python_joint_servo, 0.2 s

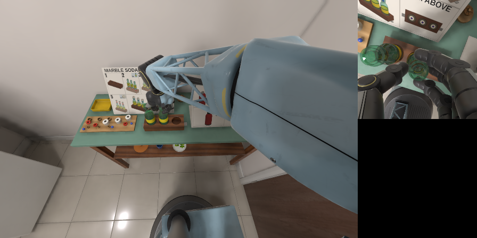R joints -73 23 39 100 -25 46 111, -96 698 184, -4 31 -95, 98 20 3, 34, tips 0 -28 176, 30 3 175, 0 29 179, -30 3 175. Torso joints 334. Base. Head 83 55. Camera -52 275 674, 7 56 -82, 99 -12 0
arm.servo_j([-1.269, 0.405, 0.688, 1.740, -0.435, 0.805, 1.931])
arm.gripper.move(0.034)
arm.move_thumb(0.000, -0.028, 0.176)
arm.move_index(0.030, 0.003, 0.175)
arm.move_middle(0.000, 0.029, 0.179)
arm.move_ring(-0.030, 0.003, 0.175)
torso.move(0.334)
base.move(0.000, 0.000, 0.000)
head.move(1.455, 0.968)

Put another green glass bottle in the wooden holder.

arm.gripper.move(0.045)
arm.move_thumb(0.000, -0.035, 0.175)
arm.move_index(0.030, 0.016, 0.176)
arm.move_middle(0.000, 0.035, 0.178)
arm.move_ring(-0.030, 0.013, 0.176)
head.move(1.452, 0.968)
